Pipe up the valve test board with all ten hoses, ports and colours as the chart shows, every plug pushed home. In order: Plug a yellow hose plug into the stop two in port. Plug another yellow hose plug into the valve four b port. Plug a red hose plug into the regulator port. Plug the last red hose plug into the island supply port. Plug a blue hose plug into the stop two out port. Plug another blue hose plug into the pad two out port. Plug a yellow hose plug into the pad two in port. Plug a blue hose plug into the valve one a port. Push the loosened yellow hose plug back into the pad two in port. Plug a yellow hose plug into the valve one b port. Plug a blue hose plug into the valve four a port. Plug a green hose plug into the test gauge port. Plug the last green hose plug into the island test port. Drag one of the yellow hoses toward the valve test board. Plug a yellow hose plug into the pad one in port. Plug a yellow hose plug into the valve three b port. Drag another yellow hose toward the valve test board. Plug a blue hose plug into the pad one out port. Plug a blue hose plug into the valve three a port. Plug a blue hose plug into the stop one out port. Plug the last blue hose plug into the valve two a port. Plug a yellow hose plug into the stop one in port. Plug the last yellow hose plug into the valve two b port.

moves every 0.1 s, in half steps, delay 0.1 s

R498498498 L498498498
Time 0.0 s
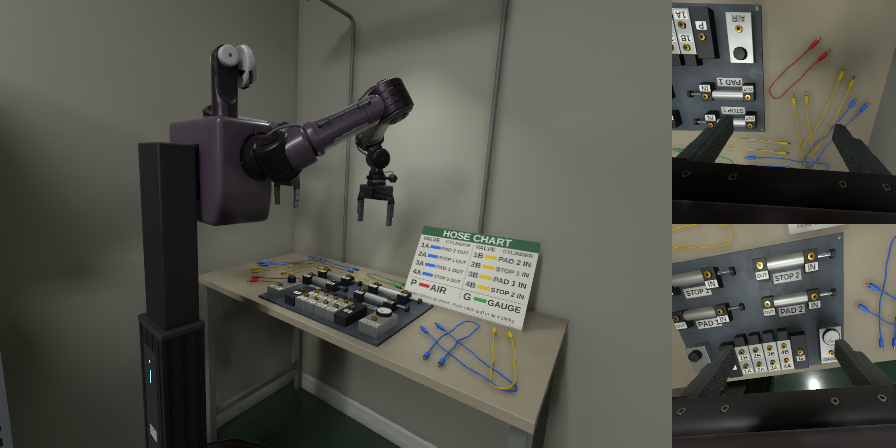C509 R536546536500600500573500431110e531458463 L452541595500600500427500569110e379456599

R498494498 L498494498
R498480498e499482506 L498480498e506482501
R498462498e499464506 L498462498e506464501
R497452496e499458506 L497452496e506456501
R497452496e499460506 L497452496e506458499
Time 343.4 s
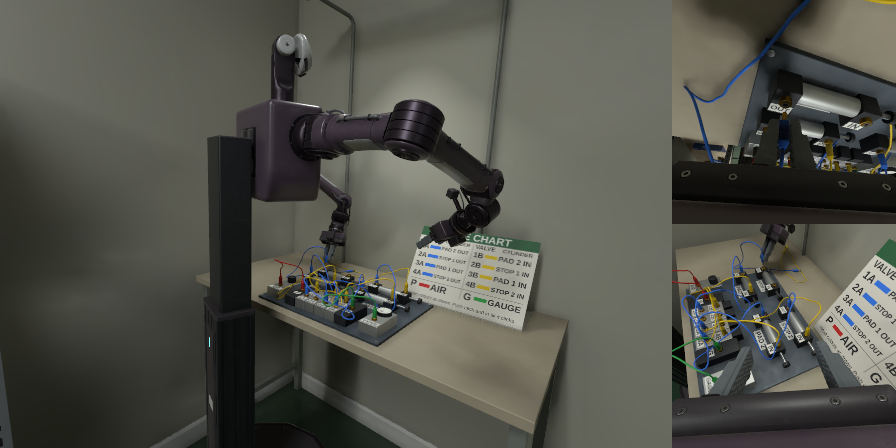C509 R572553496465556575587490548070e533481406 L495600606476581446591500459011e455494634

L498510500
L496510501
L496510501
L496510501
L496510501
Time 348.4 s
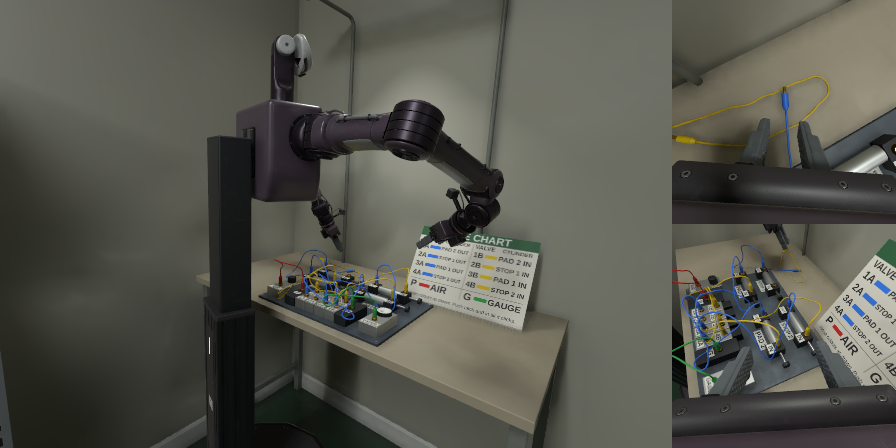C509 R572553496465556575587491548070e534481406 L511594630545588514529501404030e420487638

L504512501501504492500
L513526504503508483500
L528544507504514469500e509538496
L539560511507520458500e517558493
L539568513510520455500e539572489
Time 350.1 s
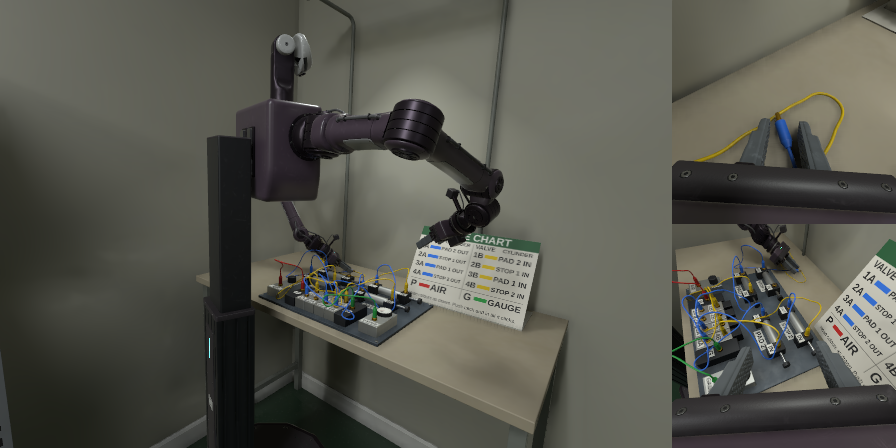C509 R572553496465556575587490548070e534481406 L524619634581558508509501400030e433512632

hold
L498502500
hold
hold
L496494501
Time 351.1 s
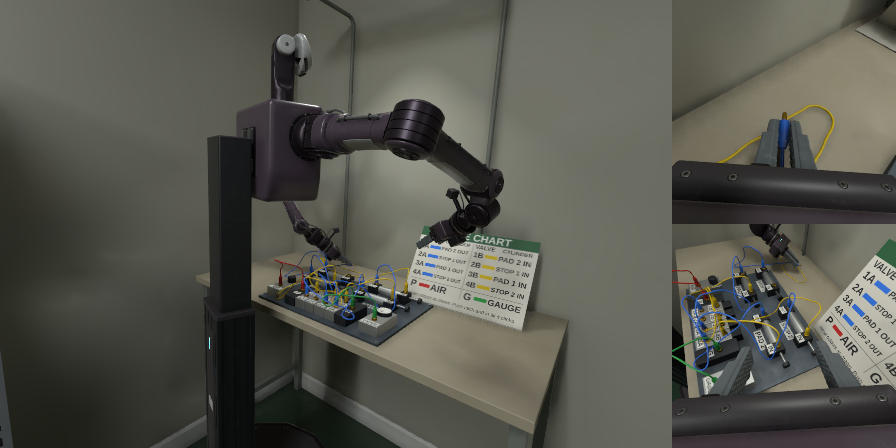C509 R572553496465556575587491548070e534481406 L524609633580560507509499400011e429506634

L471396485479498520500
L466390482476496523500
L464386480474496527500
L462386481475494529500
L464392470475494529500
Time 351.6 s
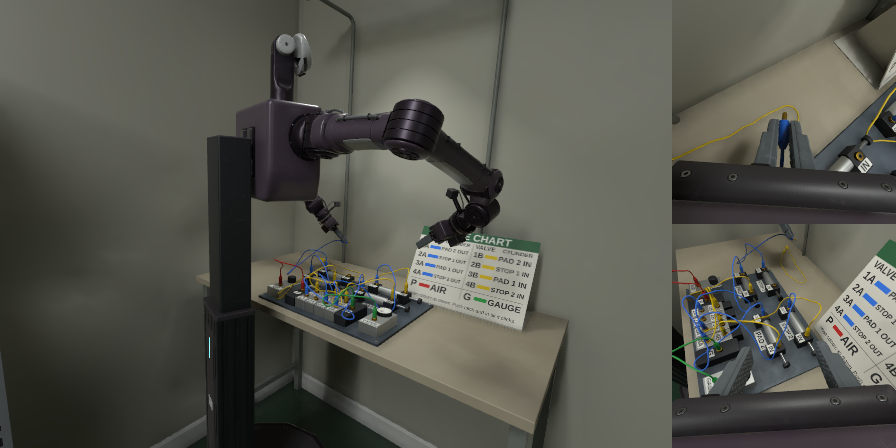C509 R572553496465556575587490548070e534481406 L515580629566575496515482403011e408486635

L466400457475494529500
L468412437477492531500
L472422416479490532500
Re502500500 L474428405479490532500e542478517
L475432399481490532500
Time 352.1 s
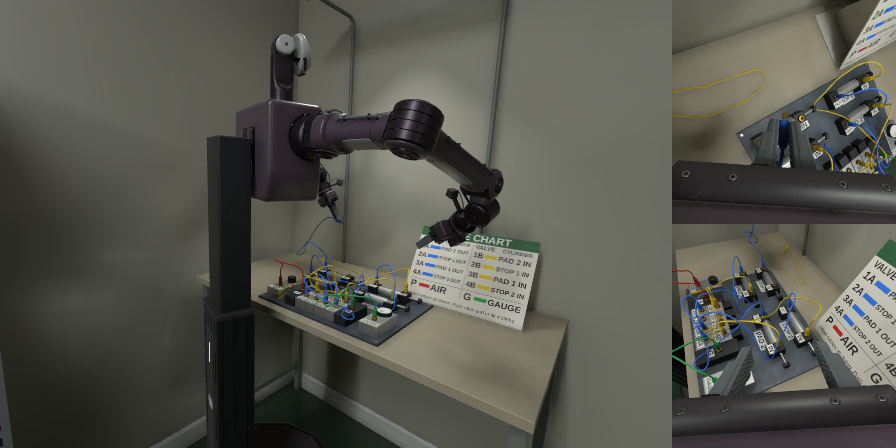C509 R572553496465556575587491548070e534481406 L508557615547587484528469409011e403481633

L475440397481490532500
L473454395482490534500
L472484393484490533500
L474516389484490533500e599480510
L473536387486490535500
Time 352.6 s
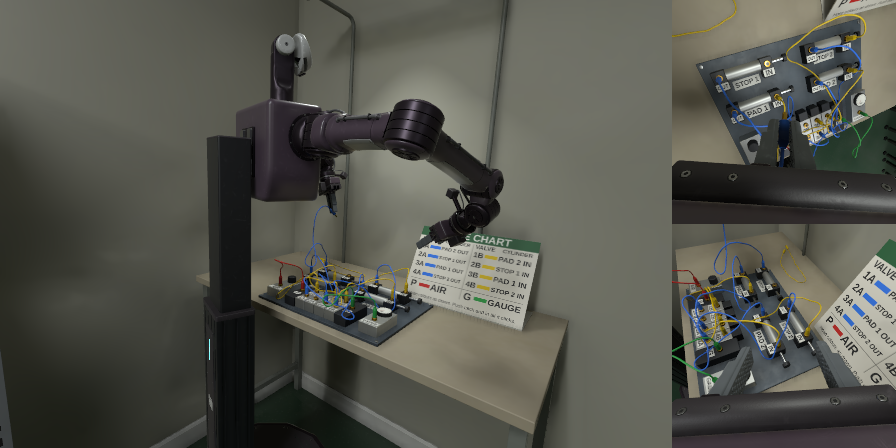C509 R572553496465556575587490548070e534481406 L501545584519594472549466419011e420474638

L471544387488490535500
L471548387488490533500
L469548388490490532500
L469546388492490534500
L470546390492488534500
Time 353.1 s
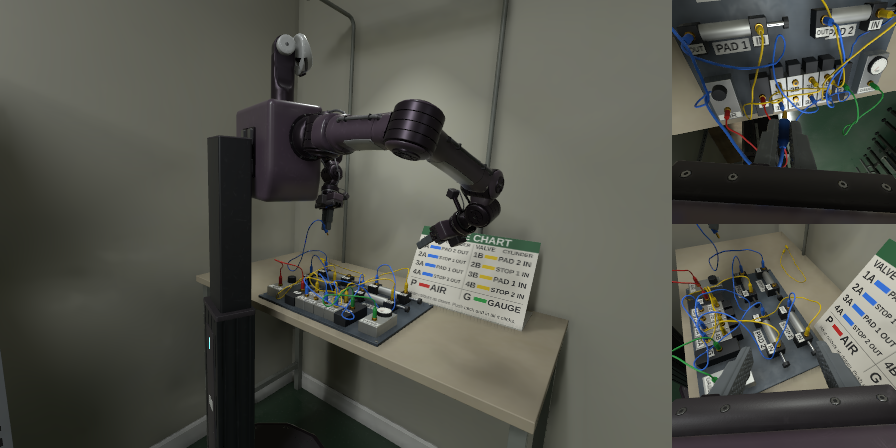C509 R572553496465556575587491548070e534481406 L494557556494593463564476427011e451476636

L472546389492490534500e606548446
L472546391494490534500e598556435
L474548405497492529500e580558435
L478554423498494525500
L485564454499496514500
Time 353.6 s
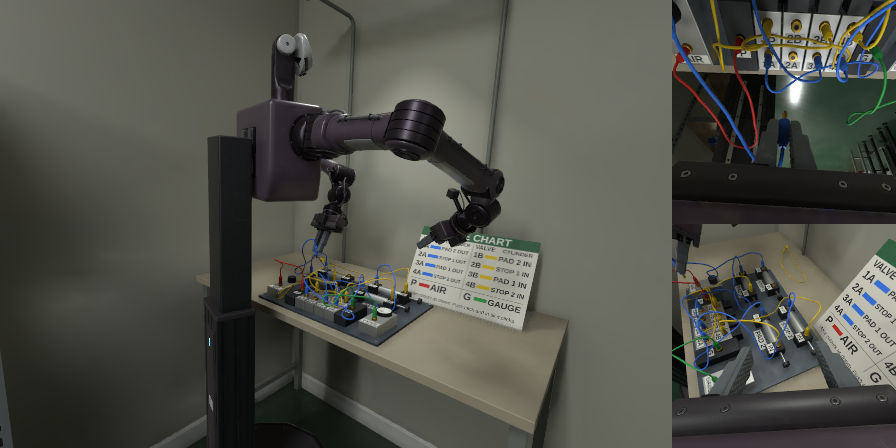C509 R572553495465556575587491548070e534481406 L487572524466584457576497435011e479491621

L492572481499498506500
L495574497498498500500
L498572502
L503562506
L507550505
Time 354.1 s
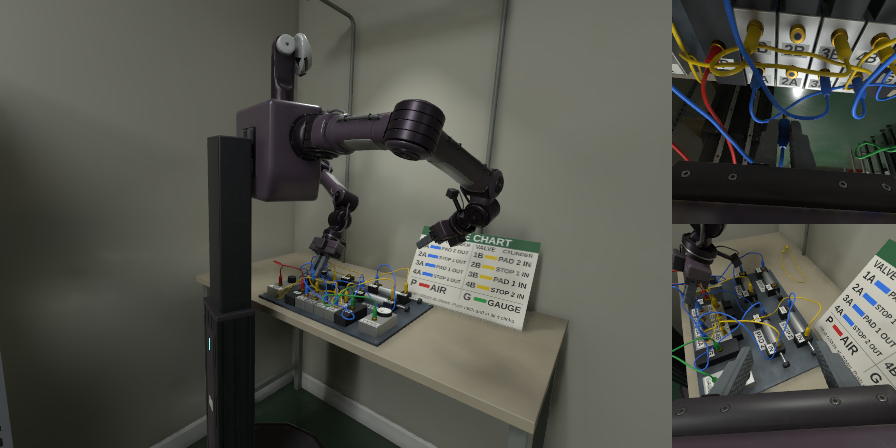C509 R572553496465556575587490548070e534481406 L486592519463581455577500436011e483504613

L509538504
L507530505
L505520505
L501510504
L498504502
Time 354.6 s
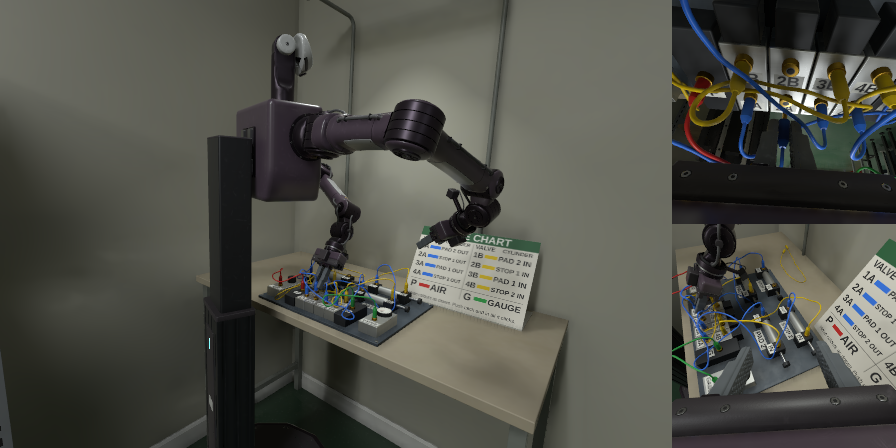C509 R572553496465556575587491548070e534481406 L488600521463581455577500436011e484508610

hold
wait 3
L498502500
L500506502
L498510502
L498510500
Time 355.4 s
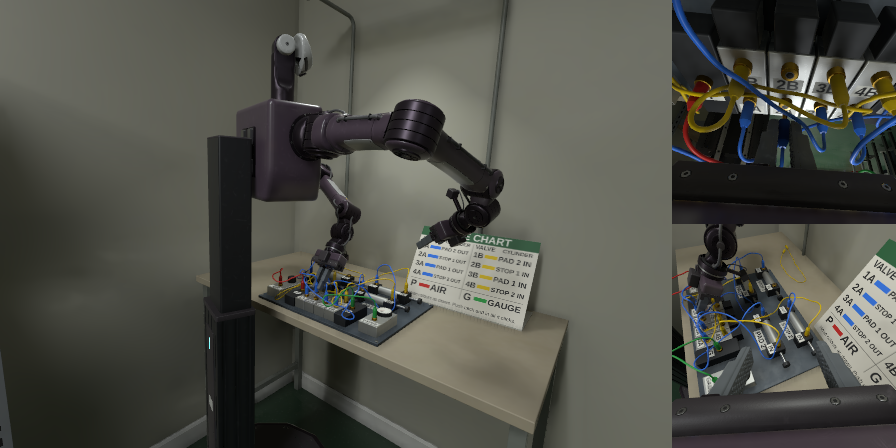C509 R572553496465556575587491548070e534481406 L489601521463582455577500436011e484509610

L498510500
L498510500
L498510500
L500512502
L500514502
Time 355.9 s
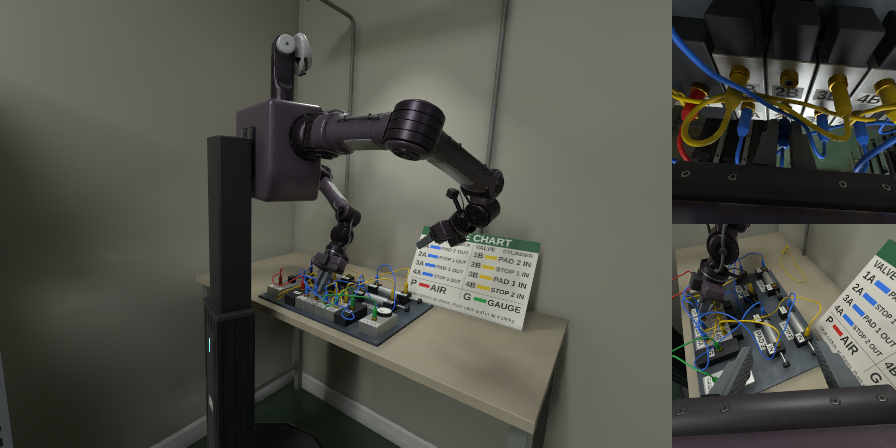C509 R572553495465556575587490548070e534481406 L489604520463581455577500436011e484510609

L498516502
L498518502
L498520502
L498524502
L498520502
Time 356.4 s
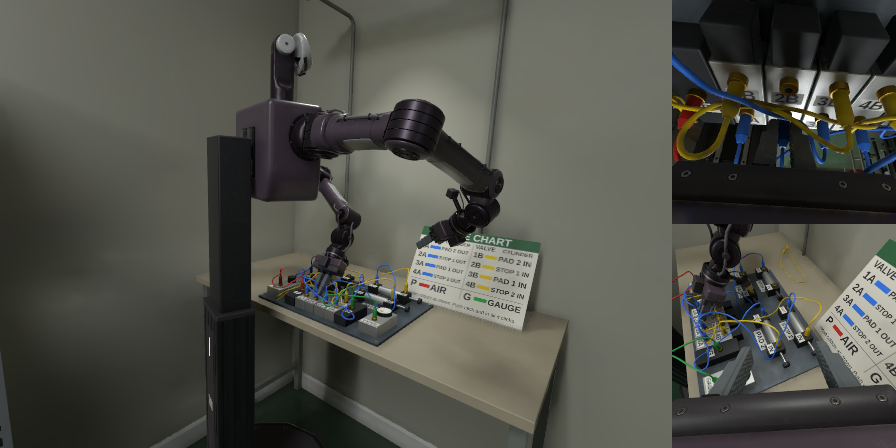C509 R572553496465556575587490548070e534481406 L489606521462581455577500436011e484511608

L498500500500500500500
L498500502502500498500
hold
hold
hold
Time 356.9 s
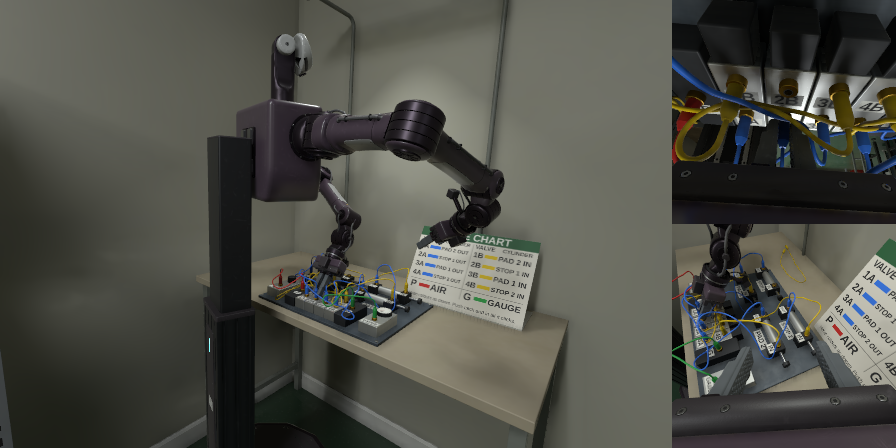C509 R572553495465556575587491548070e534481406 L489606521462581455577500436011e484512608

hold
L501506504502498500500
L501512504
L501510504504500497500
L499508504504500497512
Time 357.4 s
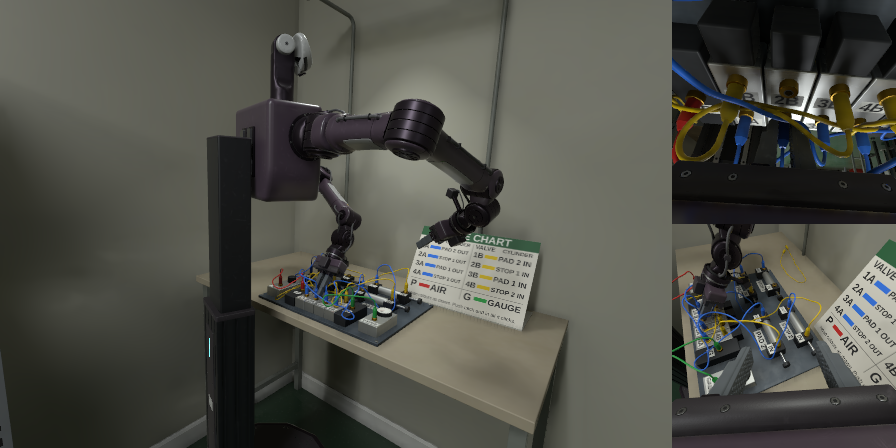C509 R572553496465556575587490548070e534481406 L489606521462580454577500436011e484512608

hold
hold
hold
hold
L498502498
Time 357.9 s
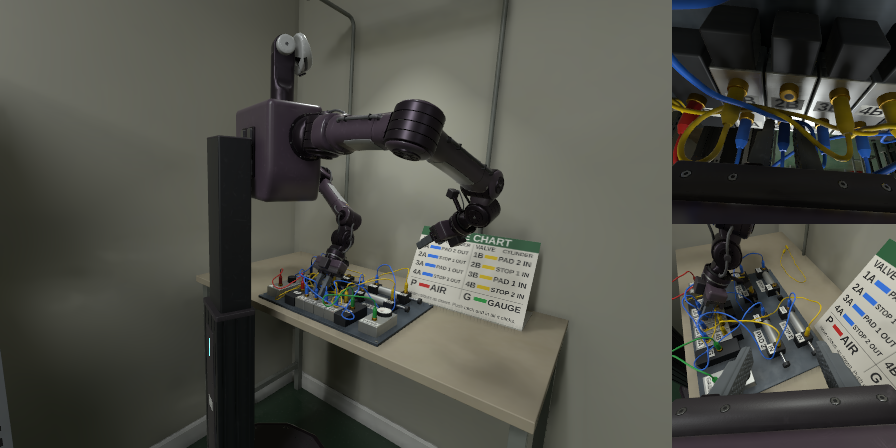C509 R572553496465556575587491548070e534481406 L489607521462581455577501436019e484512608

L498496498
L500490502
L504482509
L507464515
L511446516
